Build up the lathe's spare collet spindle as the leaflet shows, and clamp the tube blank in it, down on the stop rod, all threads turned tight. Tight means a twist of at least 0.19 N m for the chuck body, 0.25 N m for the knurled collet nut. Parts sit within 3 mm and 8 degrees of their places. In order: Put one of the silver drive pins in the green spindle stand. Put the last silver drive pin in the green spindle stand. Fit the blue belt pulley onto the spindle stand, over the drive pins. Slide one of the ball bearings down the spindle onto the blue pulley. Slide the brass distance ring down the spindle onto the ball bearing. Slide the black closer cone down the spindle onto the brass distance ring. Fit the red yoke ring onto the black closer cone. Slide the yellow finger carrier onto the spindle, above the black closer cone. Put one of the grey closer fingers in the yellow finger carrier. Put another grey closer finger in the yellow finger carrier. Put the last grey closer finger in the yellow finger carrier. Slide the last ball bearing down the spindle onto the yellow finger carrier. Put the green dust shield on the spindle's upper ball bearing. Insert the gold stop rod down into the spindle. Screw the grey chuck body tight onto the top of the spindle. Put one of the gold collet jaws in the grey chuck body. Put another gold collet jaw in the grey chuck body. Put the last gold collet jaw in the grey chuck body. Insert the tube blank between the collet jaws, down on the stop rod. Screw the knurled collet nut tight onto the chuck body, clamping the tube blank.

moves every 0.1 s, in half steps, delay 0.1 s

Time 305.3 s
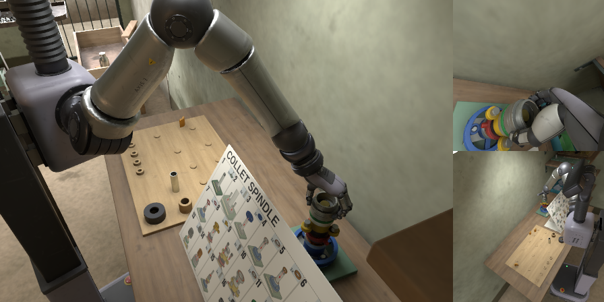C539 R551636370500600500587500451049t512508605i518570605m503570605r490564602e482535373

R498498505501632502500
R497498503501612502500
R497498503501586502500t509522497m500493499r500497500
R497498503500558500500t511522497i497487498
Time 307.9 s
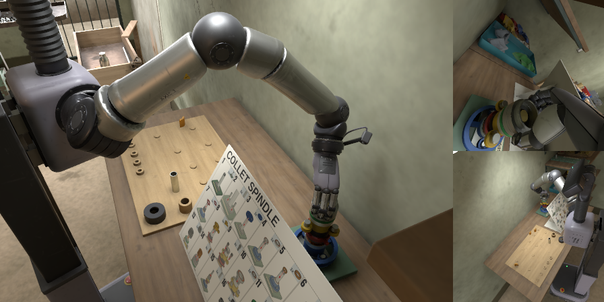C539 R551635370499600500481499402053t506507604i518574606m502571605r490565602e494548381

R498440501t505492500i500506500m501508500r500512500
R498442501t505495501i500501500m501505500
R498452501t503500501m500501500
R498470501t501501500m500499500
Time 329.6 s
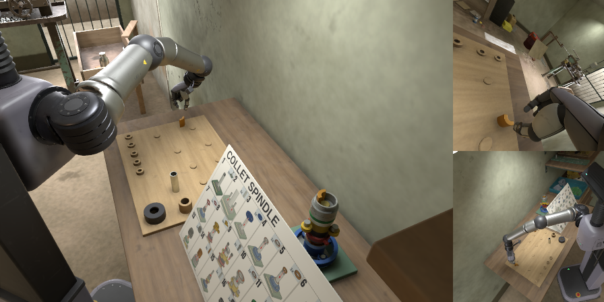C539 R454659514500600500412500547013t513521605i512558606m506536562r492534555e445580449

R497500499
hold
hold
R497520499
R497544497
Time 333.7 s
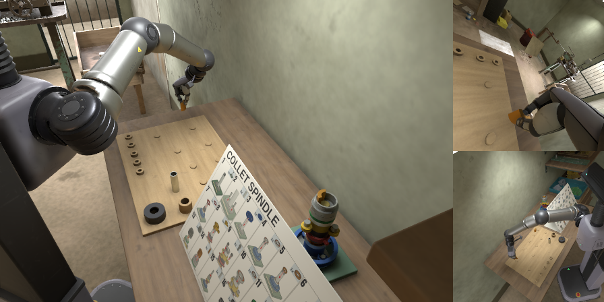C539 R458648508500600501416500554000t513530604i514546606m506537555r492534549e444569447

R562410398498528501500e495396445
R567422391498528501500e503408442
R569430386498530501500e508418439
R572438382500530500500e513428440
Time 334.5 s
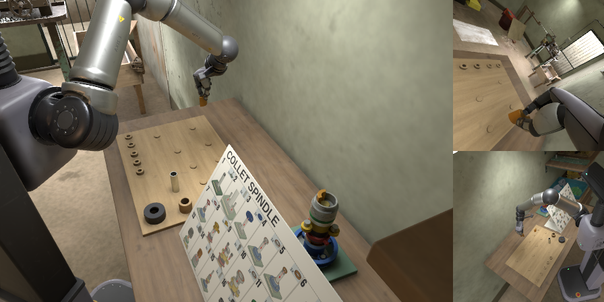C539 R480625473500600501437499578000t513530604i514546606m506538554r492535549e445539428

R577464378498528501500e528466444
R576466376497528499500e528472446
R576470376497528499500e531478447
R576472376500528500500e534482448
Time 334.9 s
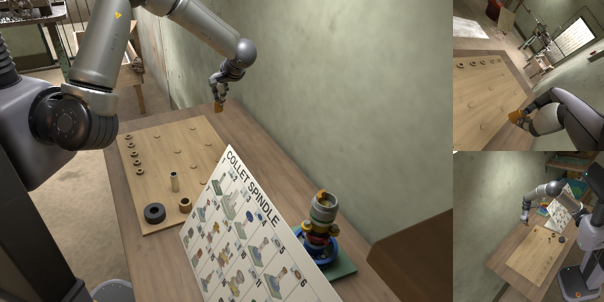C539 R493619454500600500450499587000t513530604i514546606m506538554r492535549e449533419

R576474376500528500500e538488448
R576476376500528500500e541492449
R576480376497528499500e543498450
R578482375497530499500e547502448
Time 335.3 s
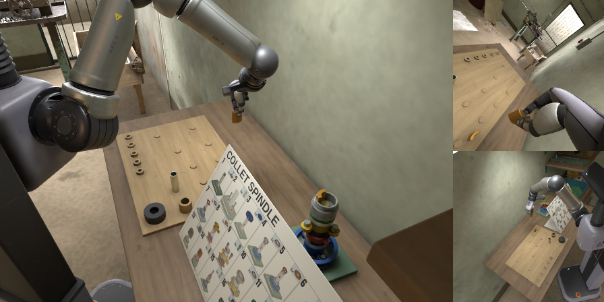C539 R506615433500600501465499593000t513530604i514546606m506538554r492535549e455531410

R578484375497530499500e549508448
R578486375500530500500e553512446
R578488375500528500500e554518445
R578492375500528500500e558522443
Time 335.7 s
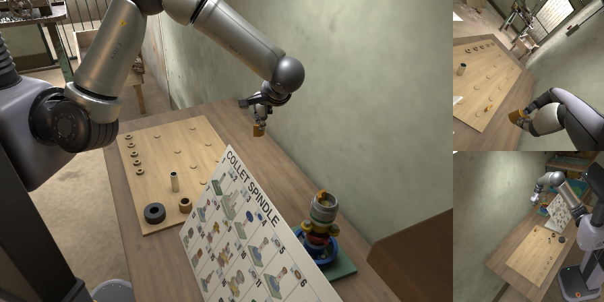C539 R519613413500600501481499598000t513530604i514546606m506538554r492535549e463532402

R578494375497528499500e557528442
R577496374497530499500e561538451
R575498374497530499500e561548455
R576502376499530498500e563554450
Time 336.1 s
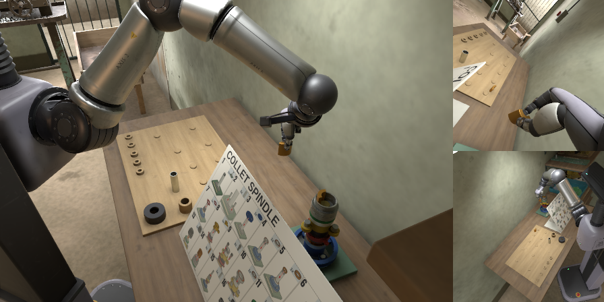C539 R532612393500600500497500600000t513530604i514546606m506538554r492535549e472536393

R575506379499530498500e559556436
R568512388499528498500e553556433
R560518403500526500500e546558436
R543522430500518500500e538554457
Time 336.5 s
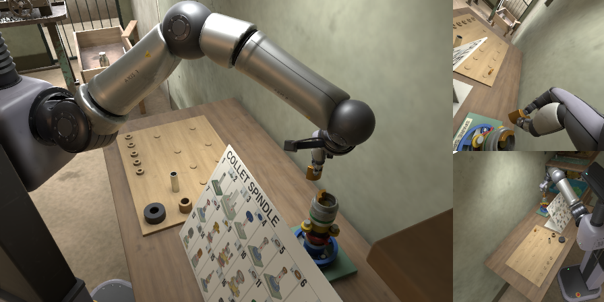C539 R545613373500600500513500599000t513530604i514546606m506538554r492535549e482544383

R530524454e531550477
R515516476
R505508491499502498500
hold
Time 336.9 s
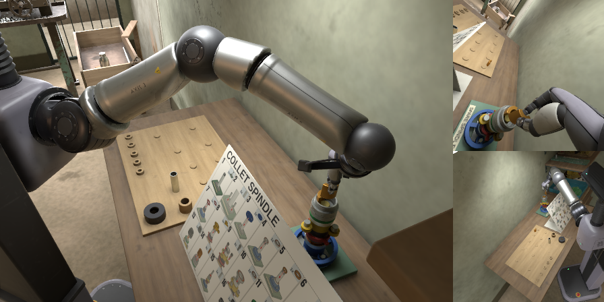C539 R550617366499600501519500598000t513530604i514546606m506538554r492535549e487552378

hold
R498498501
hold
R499500503500504500500
R497502503501512497500
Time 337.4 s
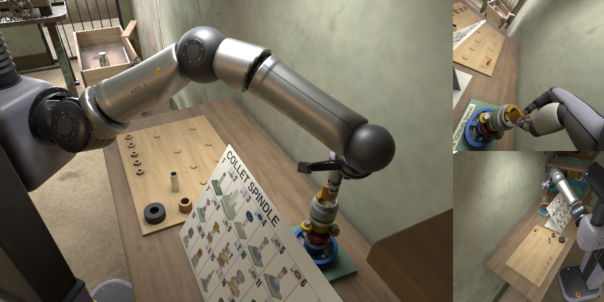C539 R550617365500600500520500598000t513530604i514546606m506538554r492535549e488553378

R498504505503520497500
R498508505503526497500
R498512505504522498500
R497514503502514499500
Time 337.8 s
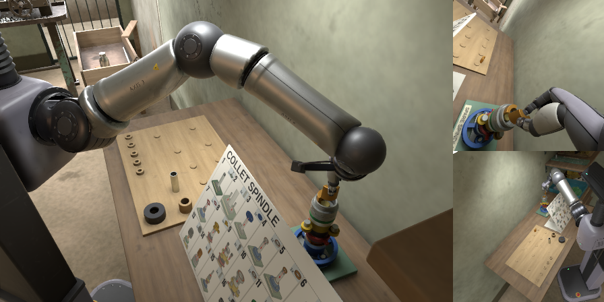C539 R550618366502600502530498595000t513530604i514546606m506538554r492535549e487551379

R499514503
R498514501
R498510501
hold
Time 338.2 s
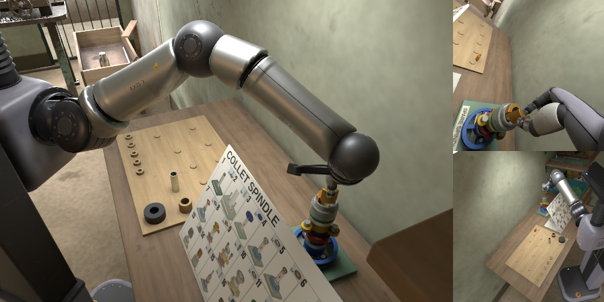C539 R550621366502600502534497594000t513530604i514546606m506538554r492535549e486551379

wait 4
R497498503
hold
Rt502508498i501494498r500501499
hold
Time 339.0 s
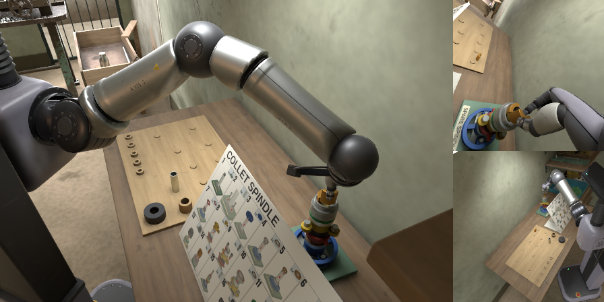C539 R550622366502600502534497594000t513530604i514546606m506538554r492535549e487551379

hold
R496520502
R496538502
R498544501
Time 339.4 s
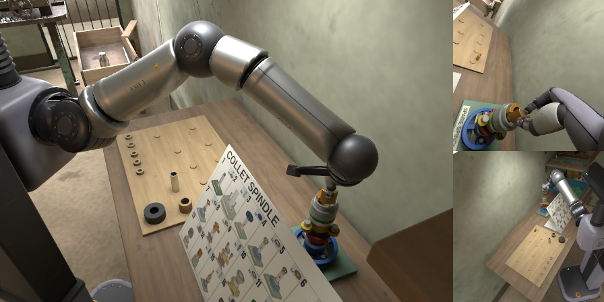C539 R550622366502600502534497594000t513530605i514546606m506538554r492536548e487551379

R498534501
R498518501
hold
hold
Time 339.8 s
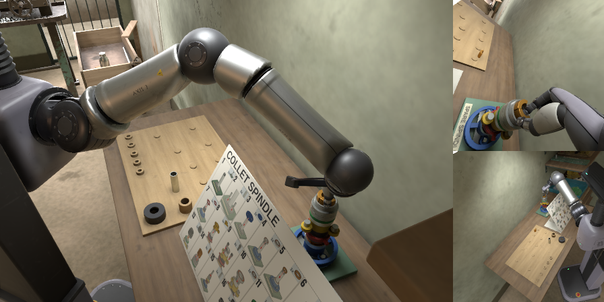C539 R550628366502600502534497594000t513530605i514546606m506538554r492536548e488553378

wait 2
Rt501504499i501496499
Rt499500500i500500501
R499496503t500498500i500502500
R499492503t500497500i499503500
R499484503t500496500i499504499
R497474503t500492500i499509500m500500502r500499502
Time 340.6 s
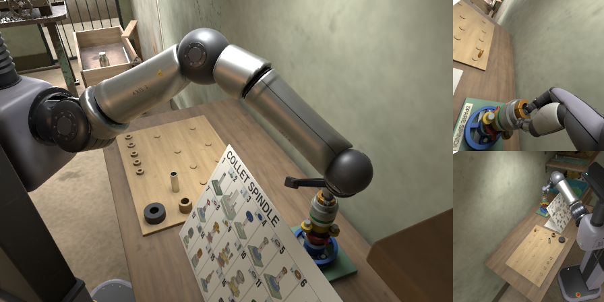C539 R550628366502600502534497594002t513528605i514548606m506538554r492536548e488553378

R492464508500488500500i499509500m500499504r500499504e497496508
R486458517502476504500t500496500i500506500m500500504r500498505
R476462535501456506500m500499505r500499505
R468470551500442511500m500500504r500499504
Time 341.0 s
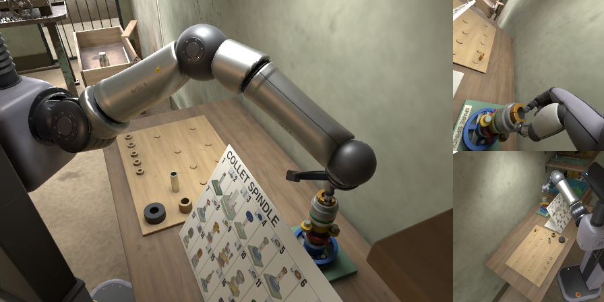C539 R549624367501600502529497596013t513521605i513557606m506537557r492535551e487552379

R459482564500432511500m500499503
R453490571499428512500m500500502
R449500577499428512500e503506540
R446506581497428512500e502508549
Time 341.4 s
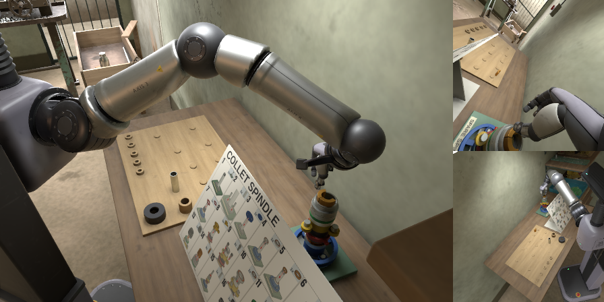C539 R544620376495600502495498600013t513521605i513557606m506536561r492534555e487552382

R445512584497428512500e501510556
R444516586494428511500
R442520587493426510500
R441522588493426510500
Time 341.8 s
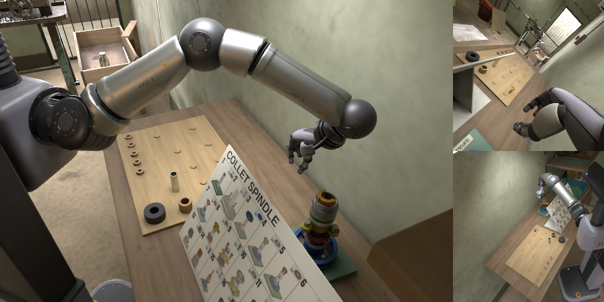C539 R535622389489599496456499590013t513521605i513557606m506537562r492534555e487553391

R441526588493428510500
R441530588491428509500e483506565
R439536589490428507500e479508566
R439540589489428505500
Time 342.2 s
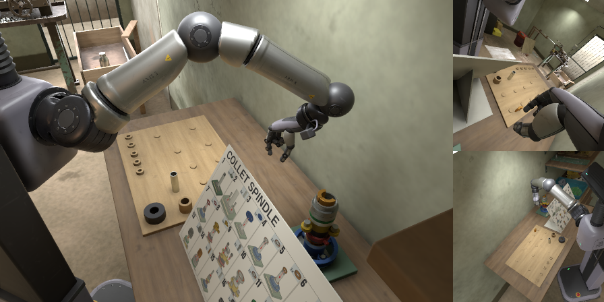C539 R526626403488598487424499565013t513521605i513557606m506537562r492534555e485554402

R439544589489428505500e475514566
R439548589488428503500e474518569
R441554588490428502500e471526572
R440562586489428500500e462534583
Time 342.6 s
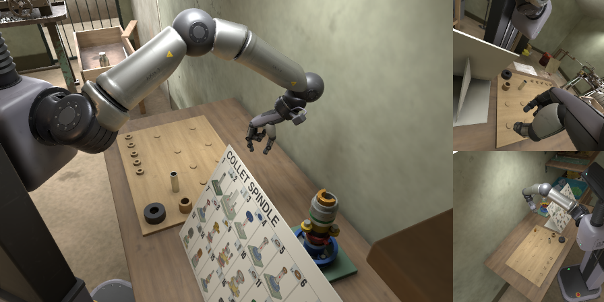C539 R517633417492597476404500529013t513521605i513557606m506537562r492534555e480555413

R441572583489428500500e459546584
R442582576488430499500e460550577
R452588563492442497500e473554558
R462586548495456498500
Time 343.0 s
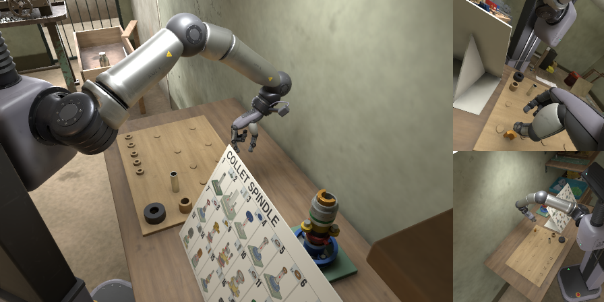C539 R508644431503595469401500489013t513521605i513557606m506537562r492534555e474562426

R477572528497474499500
R487554515
R494532505
hold
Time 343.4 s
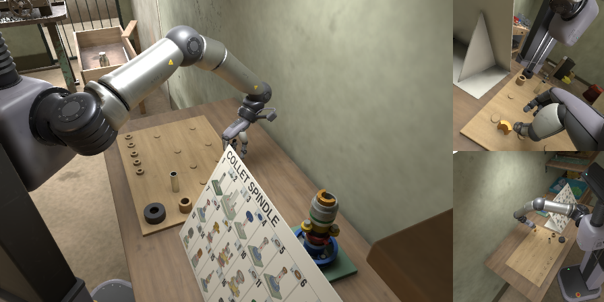C539 R504657437510594467405500469013t513521605i513557606m506537562r492534555e472570432

R496504500
hold
hold
hold
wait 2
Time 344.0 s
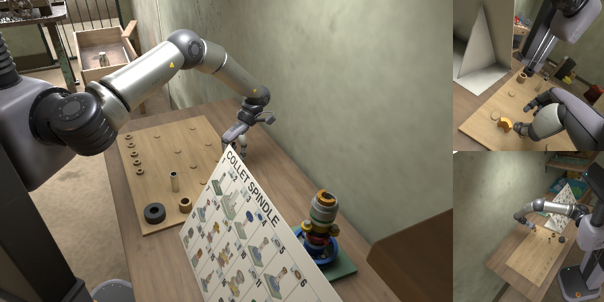C539 R503659437510594468405500469013t513521605i513557606m506537562r492534555e472572433

R499498498
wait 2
R503520481
R505542467
R505558467
R502558479
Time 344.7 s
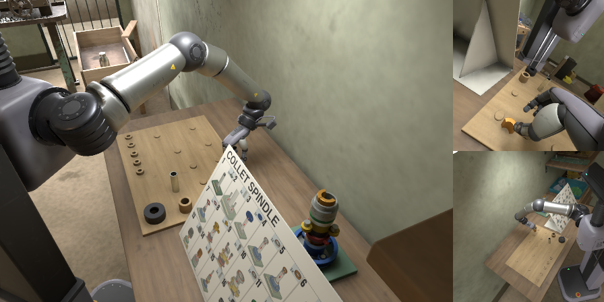C539 R504663434510594467405500469013t513521605i513557606m506537562r492534555e473573432

R500546491
R498532496
R497518499
hold
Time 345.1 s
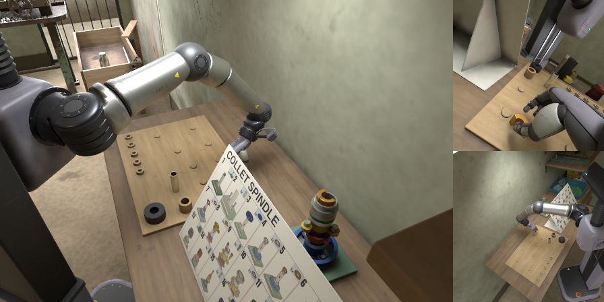C539 R505671432510594467405500469013t513521605i513557606m506537562r492534555e475579432

hold
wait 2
R497498499t500506500i500494500
hold
Ri500494500
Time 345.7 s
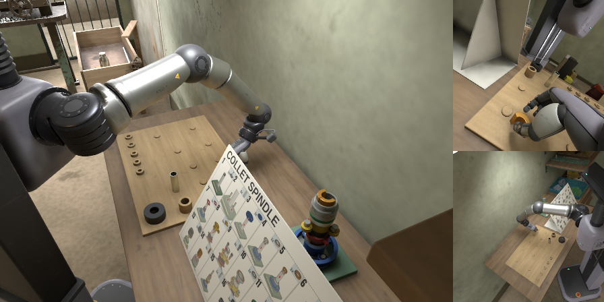C539 R505672433510594468405500469012t513522605i513556606m506537562r492534555e476580432

Rt500505500i501493500
Rt500505500i501494500
Rt500505500i501493500
Rt500506500i501493499
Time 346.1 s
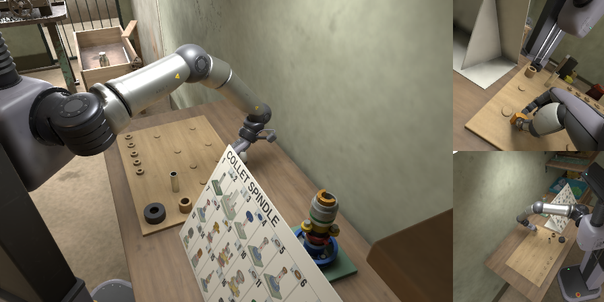C539 R504672433510594468405500469001t513529605i514548606m506537562r492534555e476580432

Rt500504498
Rt501508497i501491496m500500498r500500498
Rm500500497
R497492499t501512497i501490497r500500497
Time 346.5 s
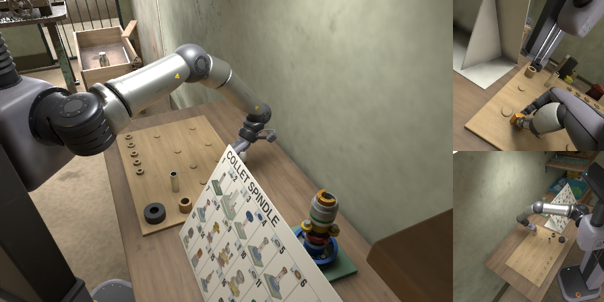C539 R504671433510594468405500469000t512529605i514546606m506537562r492534555e476580432

R497478499t501511497m500500497
R497454499
R499432498500502500500i502488496m500500497r500500498e488448497
R504406494500514500500
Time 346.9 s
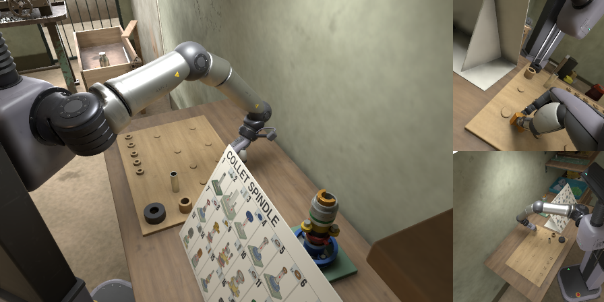C539 R505669433510594468405500469000t512531605i513546606m506537558r492534552e475577432

R511384486500534500500
R520374476500554500500m500500498r500501498
R529380463500568500500
R534394454500576500500e527446433
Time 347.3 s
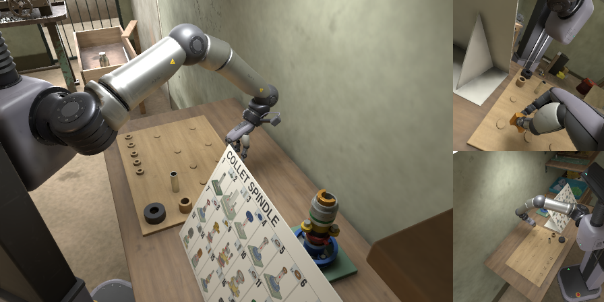C539 R506652431506594467401500483000t512530605i513546606m506537556r492534550e475566427

R539410450498578501500e529460432
R541422449498578501500e529468432
R544430446500580500500e530474430
R545438443500580500500
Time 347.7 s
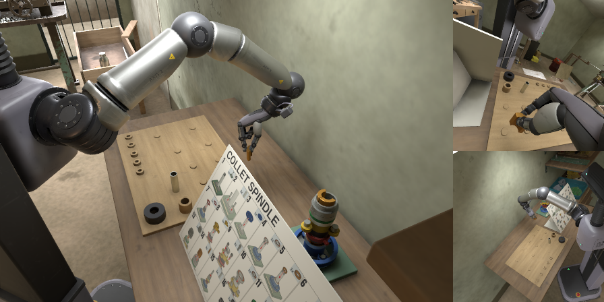C539 R512637424492594467403500526000t512530605i513546606m506537555r492535549e480557416

R546444440500580500500
R547450439500578500500
R547454439500578500500
R547460439500578500500e515490436
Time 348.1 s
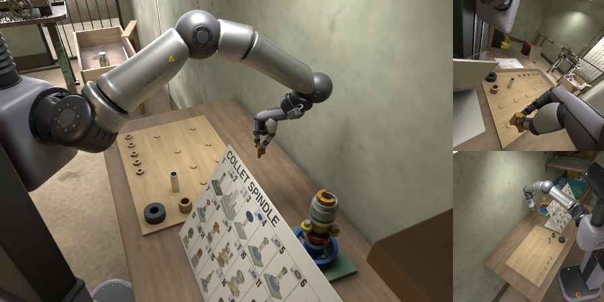C539 R520627415478594474424500565000t512530605i513546606m506537555r492535549e484554405

R547462439500580500500e511490442
R547466438500580500500
R547468438500580500500
R547472438500578500500
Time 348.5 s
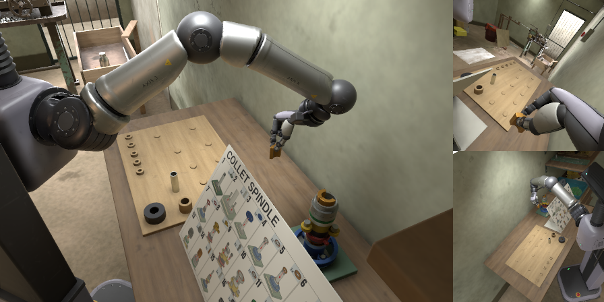C539 R527621405469594486460500592000t512530605i513546606m506537555r492535549e485552395

R547474438500578500500
R547478438500578500500e498490461
R545480438500580500500e494488468
R544482437500580500500e495490474
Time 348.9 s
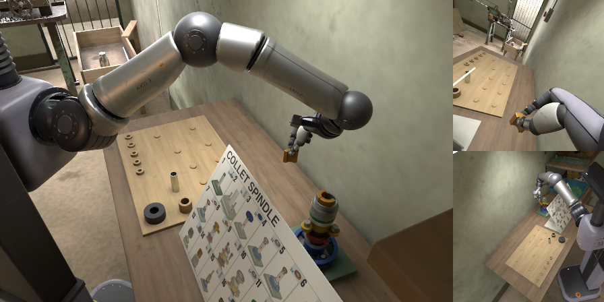C539 R535617395466594501504500600000t512530605i513546606m506537555r492535549e485549386

R545484438499580498500
R545486438499578498500
R543490439499578498500
R541494440500580500500
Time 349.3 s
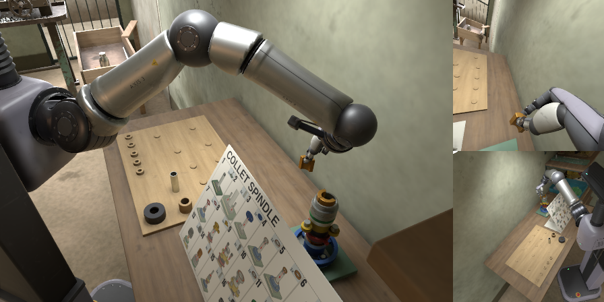C539 R543615386470594516547500588000t512530605i514546606m506537555r492535549e484547382

R540496443500580500500
R538500448500576500500e494492507
R532502455499568498500e497496512
R525508463499554498500
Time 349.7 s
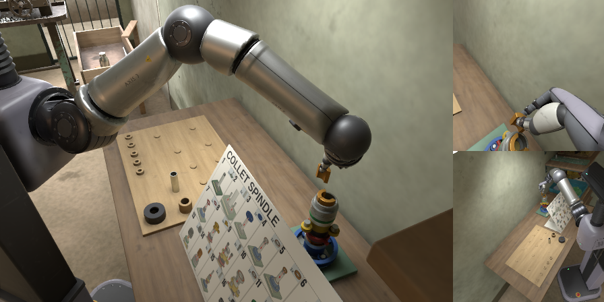C539 R551614377479594528580500560000t512530605i513546606m506537555r492535549e483545381

R518514472499538498500
R512514482
R507510490498510501500
R501504497
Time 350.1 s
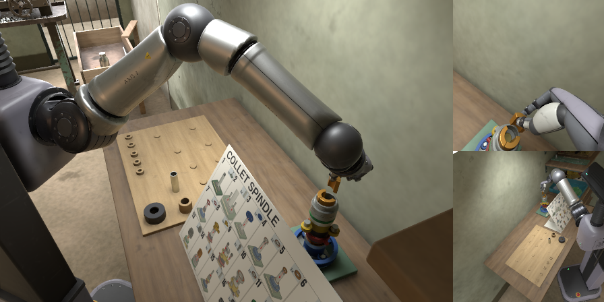C539 R555616371487594532593500538000t512530605i514546606m506537555r492535549e483545382

hold
hold
hold
hold
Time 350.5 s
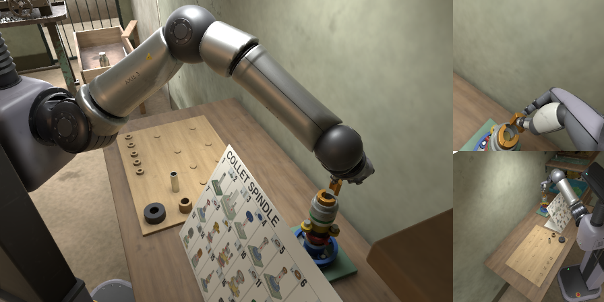C539 R555617371487594531593501536000t512530605i514546606m506537555r492535549e483546382

hold
hold
R497498503
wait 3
R499506503502490499500
R498512505502480499500
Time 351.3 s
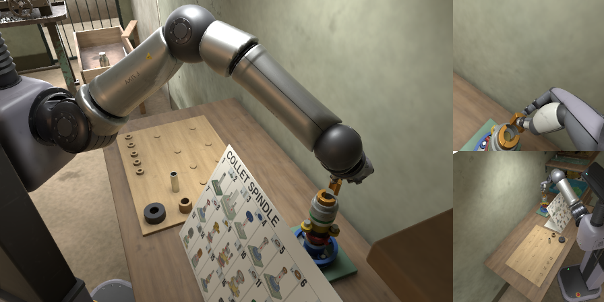C539 R555617371487594531593501536000t512530605i514546606m506537555r492535549e483546383

R498518505502480499500
R500516504
R499514503
R497512503
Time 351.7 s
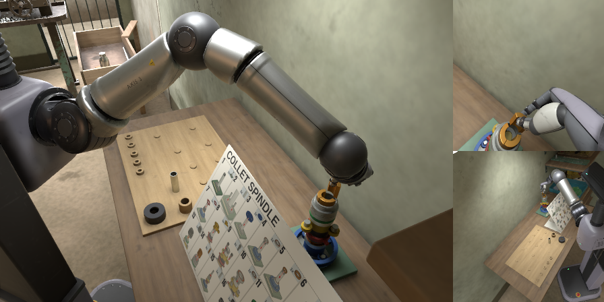C539 R555620372484594531589500545000t512530605i514546606m506537555r492535549e484548380

R496508502
hold
hold
hold
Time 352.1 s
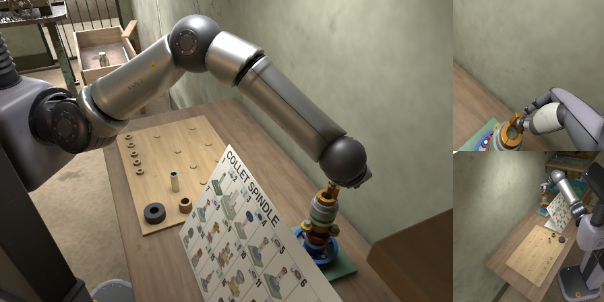C539 R555621372484594531589500545000t512530605i514546606m506537555r492535549e485549380

hold
R498518501
R498538501
R498544501
R498534501
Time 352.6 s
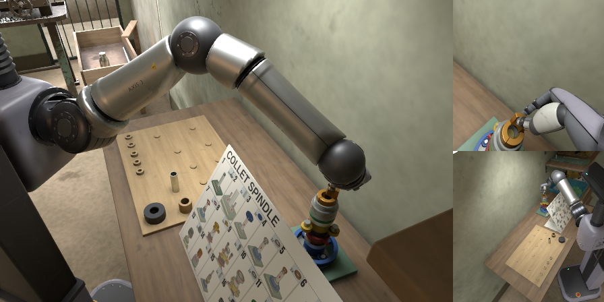C539 R555624372484594531589500545000t512530605i514546606m506537555r492535549e486550379

R498518501
hold
hold
hold
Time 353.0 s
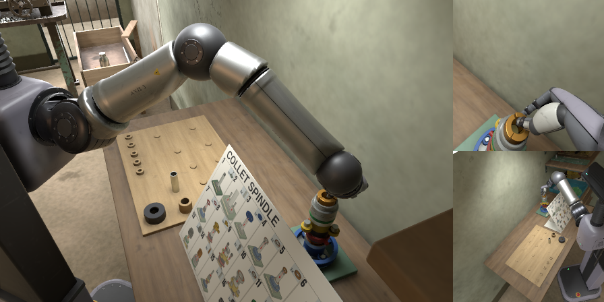C539 R555628372484594531589500545000t513530605i514546606m506537555r492535549e487551378

Rt501505499i501495499
R499498503t500501500i500501500
R499496503t500499500i500502500
R499492503t500498500i500503500
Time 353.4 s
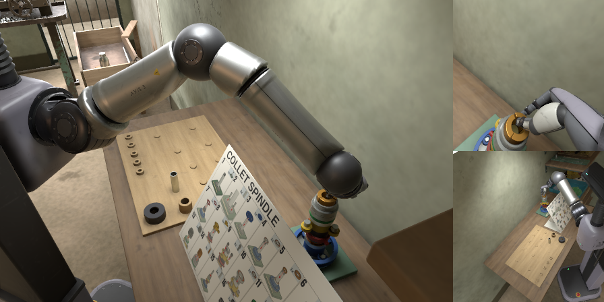C539 R555628372484594531589500545000t513529605i514546606m506537555r492535549e487552378

R498486501t500496500i499503500
R498478501t500494499i499507499m500500502r500500502
R496464502m500500504r500499504
R496454502t500498499i500504499r500499505
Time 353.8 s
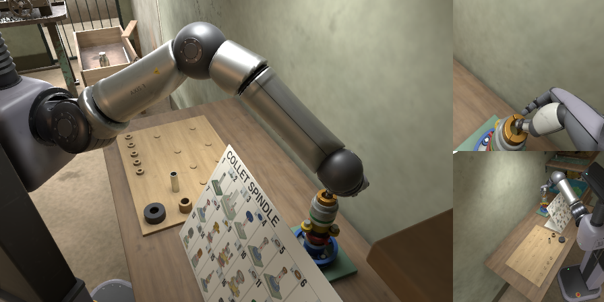C539 R555627372484594531589500545005t512526605i513550606m506537555r492535549e486551378

R496452502t500502500i500501500r500499504
R498462501m500500502r500500503e494490511
R499474503
Rm499500502
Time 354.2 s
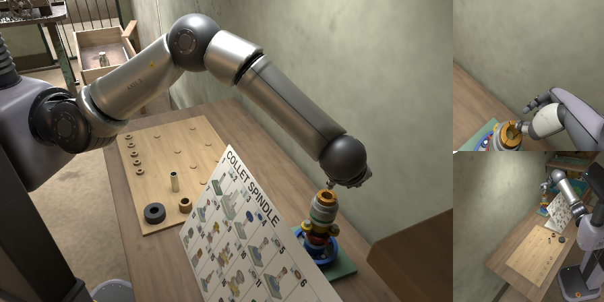C539 R555620372485594531589500545008t512525605i513553605m506537559r492534554e484548379

hold
Rm500500502
Rm500500502
hold
Rt500499500i500501500
Rt500492501i500510502m499501510
Rt500479502i502522502m499511529
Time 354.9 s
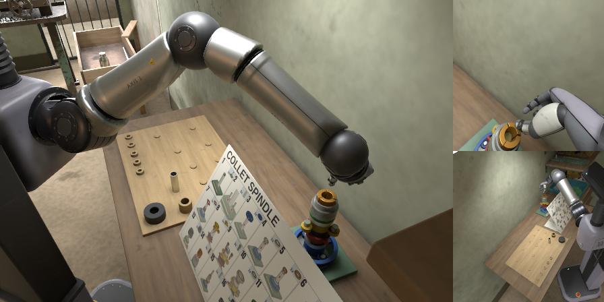C539 R555619372484594531589500545007t513526605i513553605m505537562r492534555e484548380

Rt500469500i504530500m498537541
Rt500471497i507526497m500549533
Rm501539516
Ri503507498m502523502
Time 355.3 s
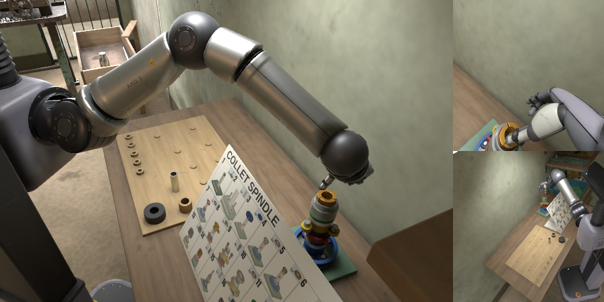C539 R555619372484594531589500545062t512499606i516582606m504565603r492534555e484548380

Rm501510499
hold
Rm500503500
hold
